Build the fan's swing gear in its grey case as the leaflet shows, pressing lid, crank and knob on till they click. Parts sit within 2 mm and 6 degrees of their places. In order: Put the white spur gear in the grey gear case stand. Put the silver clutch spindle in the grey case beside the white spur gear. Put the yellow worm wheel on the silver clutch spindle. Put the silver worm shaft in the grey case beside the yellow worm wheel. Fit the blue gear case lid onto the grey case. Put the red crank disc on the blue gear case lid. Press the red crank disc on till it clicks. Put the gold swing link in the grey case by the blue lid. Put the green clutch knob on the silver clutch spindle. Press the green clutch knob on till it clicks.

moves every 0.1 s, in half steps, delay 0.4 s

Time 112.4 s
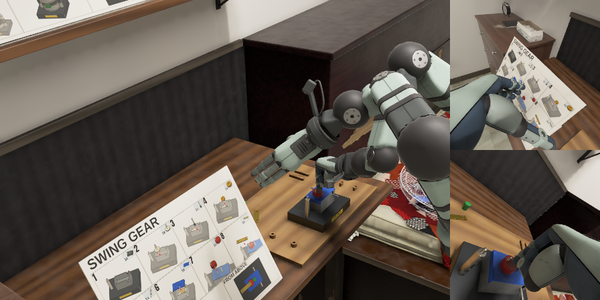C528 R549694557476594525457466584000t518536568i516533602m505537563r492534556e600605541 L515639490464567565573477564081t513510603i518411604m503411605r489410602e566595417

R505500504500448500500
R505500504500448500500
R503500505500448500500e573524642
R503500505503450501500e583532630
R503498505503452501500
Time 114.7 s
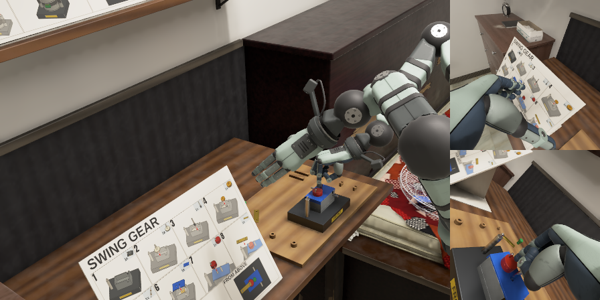C528 R550697557465594493406466505000t518537568i514540604m505537563r492534556e631614595 L515639490463567565573477564081t513510603i518411604m503411605r489410602e566595417

hold
R502502499
R502506499
R503512501
R504516500
R504522500
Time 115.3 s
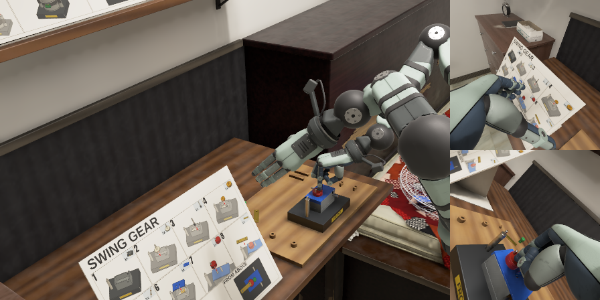C528 R550698557465593493406466505000t518537568i514540604m505537563r492534556e631615596 L515639490463567565573477564081t513510603i518411604m503411605r489410602e566595417

R504526500
R504532503
R504536502
R505536502
R504538500
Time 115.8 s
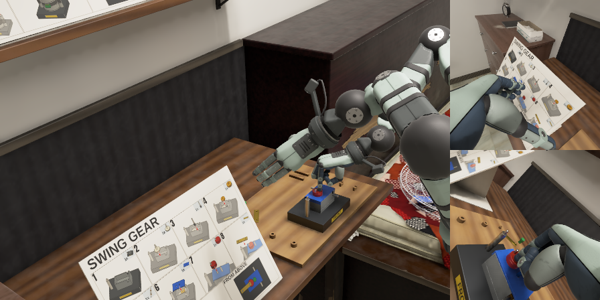C528 R550698557463593493407463506000t518537568i514540605m505537563r492534556e630617597 L516638490463567565573477564081t513510603i518411604m503411605r489410602e566595417

R503538501i500499500
R503540501
hold
hold
R503516501501500493500
